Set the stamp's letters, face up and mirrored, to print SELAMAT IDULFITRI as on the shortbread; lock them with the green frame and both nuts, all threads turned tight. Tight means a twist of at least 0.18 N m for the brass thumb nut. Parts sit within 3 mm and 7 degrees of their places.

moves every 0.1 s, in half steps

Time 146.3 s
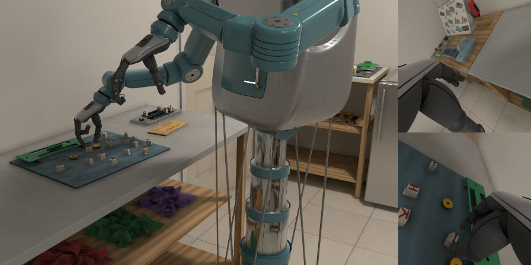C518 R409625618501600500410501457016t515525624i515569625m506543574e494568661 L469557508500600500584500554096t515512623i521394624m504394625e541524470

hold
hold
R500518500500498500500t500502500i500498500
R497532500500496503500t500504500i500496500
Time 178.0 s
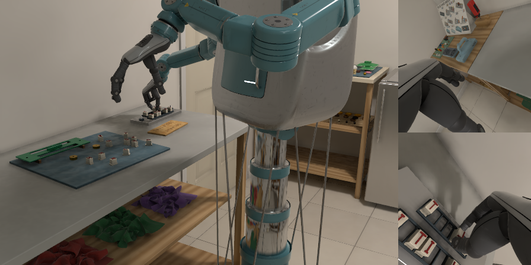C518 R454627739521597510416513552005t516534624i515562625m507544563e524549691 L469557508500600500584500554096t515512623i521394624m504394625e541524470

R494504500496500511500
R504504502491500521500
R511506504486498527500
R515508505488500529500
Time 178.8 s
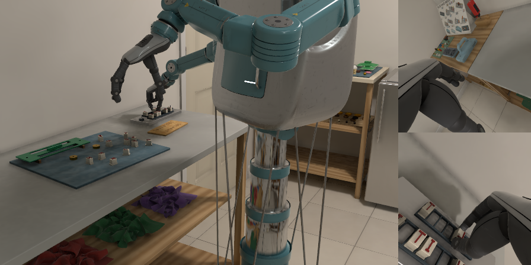C518 R455628740499600500414499552005t515533624i515562625m507544563e529551689 L469557507500600500584500554096t515512623i521394624m504394625e541524470

Rt501509498i501492498
Rt500503499i500497499
Rt500499500i500501500
R500500500t500499500i500501500
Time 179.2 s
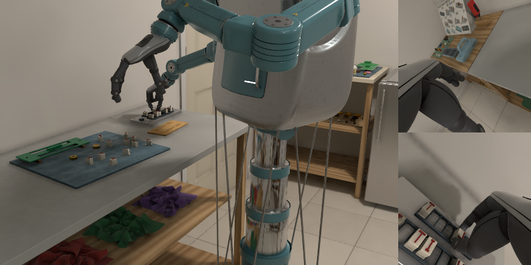C518 R455628740499600500414499552006t515532624i515563625m507544563e529551689 L469557507500600500584500554096t515512623i521394624m504394625e541524470

Rt500498500i500502500
R500496500t500498500i500502500
R500474500t500497500i500503500
R500454497t500496500i500502500m500500502
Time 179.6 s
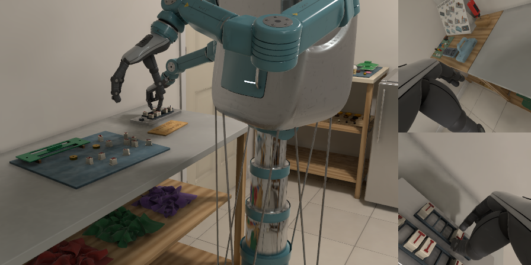C518 R455626740499600501414499552010t515530624i515565625m507544563e531550690 L469557508500600500584500554096t515512623i521394624m504394625e541524470

R498456486500492500500m500499506
R497468469499482498500i500501500m500498507
R493480440499466498500m500500506
R490488411500452500500t501499500m500500505
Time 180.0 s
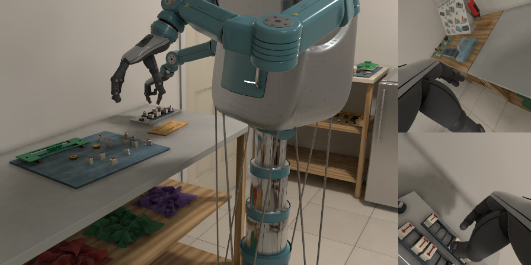C518 R455618735500600500410499543013t515527624i515567625m507543569e536546691 L469557508500600500584500554096t515512623i521394624m504394625e541524470

R489494388500442500500m500501503e525510486
R487498377499434498500e517514486
R485500371497430500500m500500502
R485500371497430500500
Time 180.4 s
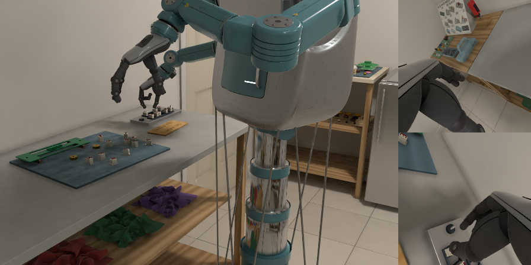C518 R452617711500600501400500500014t515526624i515568625m507543573e540547690 L469557507500600500584500554096t515512623i521394624m504394625e541524470

R485500371498430501500
R486500370498428501500
R485500368499428498500
R483502370499430498500
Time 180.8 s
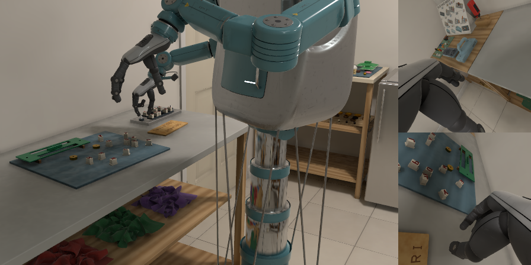C518 R449617680500600500417500445014t515526624i515568625m507543574e535547691 L469557508500600500584500554096t515512623i521394624m504394625e541524470

R483506372499430498500
R486510375499432498500
R487516390500440500500
R489522407498448501500
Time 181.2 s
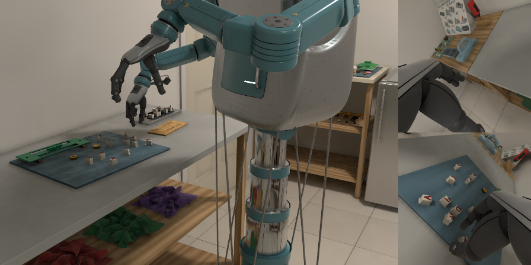C518 R446619656500600501449501414014t515526624i515568625m507543574e520549691 L469557508500600500584500554096t515512623i521394624m504394625e541524470

R493524433497464500500
R495520457499478498500
R499512480500490500500
hold
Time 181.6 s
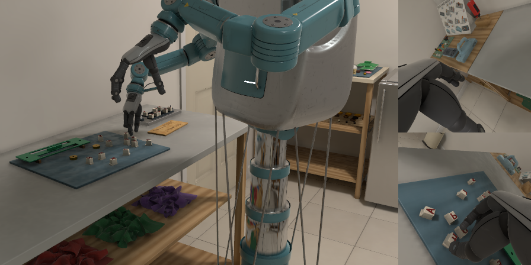C518 R444624643500600500471500404014t515526624i515568625m507543574e512552688 L469557508500600500584500554096t515512623i521394624m504394625e541524470

hold
hold
R500520503t500504500i500497500
R498538504
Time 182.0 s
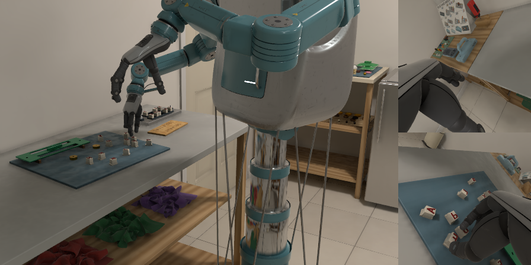C518 R445625643500600500471500404013t515527624i515567625m507543574e512553687 L469557508500600500584500554096t515512623i521394624m504394625e541524470

R498530501i500497500
R500514500t500503500i500496500
Rt500503500
Ri500496500
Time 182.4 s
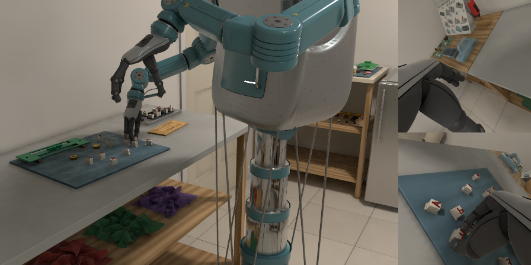C518 R444630643500600500471500404008t516530624i515564625m507543574e511555685 L469557508500600500584500554096t515512623i521394624m504394625e541524470

Rt500499500i500499500
Rt500503499i501496499m500501499
R500496500t500507498i501493498m500500497
R500472500t501512497i502489497
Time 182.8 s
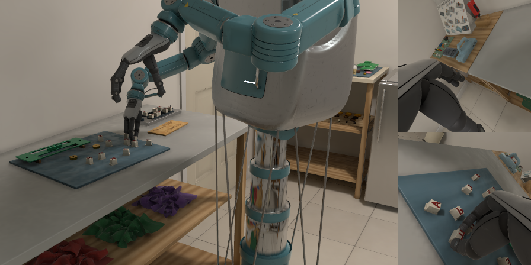C518 R445629643500600500471500404006t515531624i516561625m507543572e512555685 L469557507500600500584500554096t515512623i521394624m504394625e541524470

R500448503m500500497
R502450514499508498500t501512497i502489497m500500497
R506464529497518497500i501488496m500500497
R511476556495532497500m500500497
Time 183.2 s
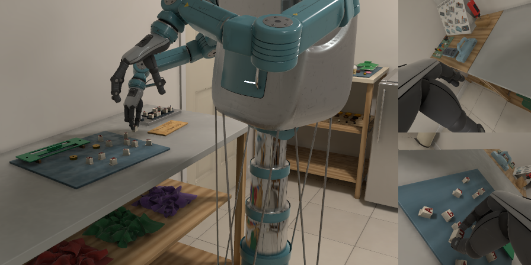C518 R445619648501600499462499408005t516532624i516561625m507543569e515550690 L469557507500600500584500554096t515512623i521394624m504394625e541524470

R516484581495546497500m500500497
R522492600495558497500
R524498611493566498500m500500497
R523500617492570499500
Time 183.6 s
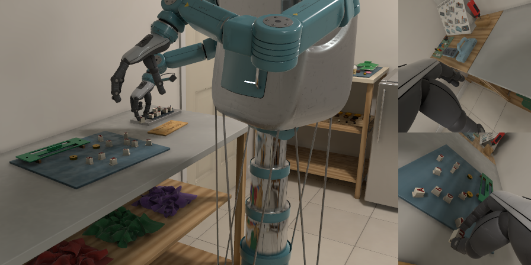C518 R450617670501600492426496433005t516532624i515561625m507544566e531548691 L469557508500600500584500554096t515512623i521394624m504394625e541524470

R523502617492570499500
R526502617493568501500t501512496m500501498
R526502617493568501500
R525500615494568502500e538494489
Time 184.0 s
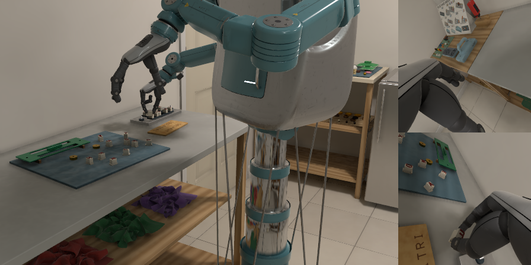C518 R455617695495599487402493480005t516532624i515561625m507545564e543548687 L469557507500600500584500554096t515512623i521394624m504394625e541524470

R525500615493568504500e529496491
R526502614494568505500
R525502613497568505500
R523504601497562505500
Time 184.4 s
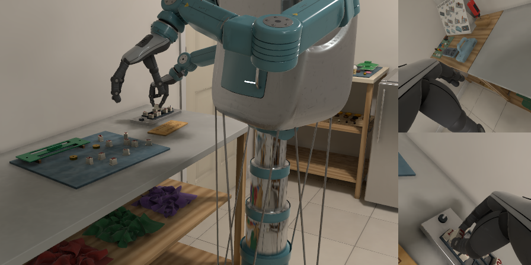C518 R460617720485598487405489530005t516532624i515561625m507545563e548548686 L469557507500600500584500554096t515512623i521394624m504394625e541524470

R520508585497552505500
R512514561498538504500
R506516537501524502500
R501510517
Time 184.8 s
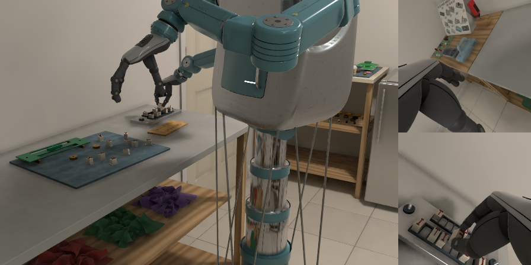C518 R463620731479597490416487553005t516532624i515561625m507545563e547550685 L469557508500600500584500554096t515512623i521394624m504394625e541524470

R501504504500502500500
R500502500500500500500
hold
hold
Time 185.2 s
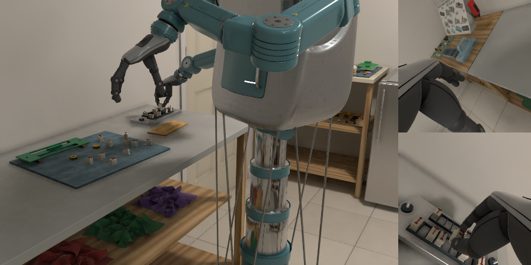C518 R463620732479597490416487553005t516532624i515561625m507545563e547550685 L469557508500600500584500554096t515512623i521394624m504394625e541524470

R500512497503500503500
R499526496505502506500
R497528497
R497522500
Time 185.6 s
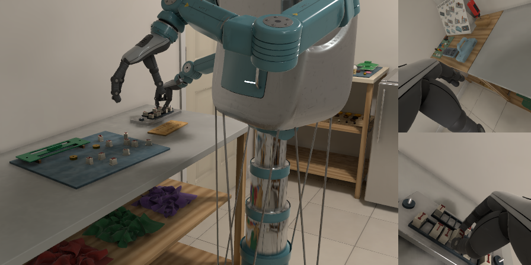C518 R462625731477597493417484553005t516532624i515561625m507545563e546553682 L469557507500600500584500554096t515512623i521394624m504394625e541524470

R497514500
R503510500
R508504501
R516502500
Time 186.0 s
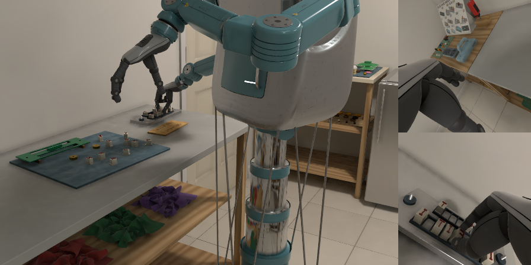C518 R464627731477597493417484553005t516533624i515561625m507545563e545554682 L469557507500600500584500554096t515512623i521394624m504394625e541524470

R507504496504500489500
R496506495507500478500
R489508493511500472500
R486508493512500471500
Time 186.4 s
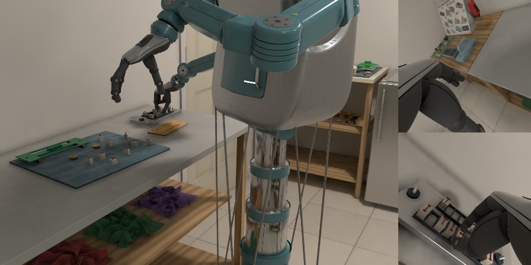C518 R463628731492600499415494552005t516533623i515562625m507545563e544552684 L469557508500600500584500554096t515512623i521394624m504394625e541524470

R490504498510500481500
hold
hold
hold
Rt501505499i501494498
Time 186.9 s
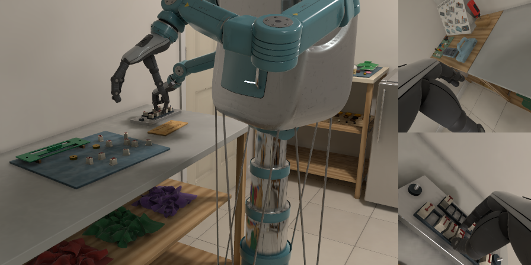C518 R462628731497600502415497552005t515533623i515562625m507545563e542553684 L469557507500600500584500554096t515512623i521394624m504394625e541524470

R499500498t500501500i500501500
Rt500499500
R500500500t500499500i500502500
Rt500498500i500502500
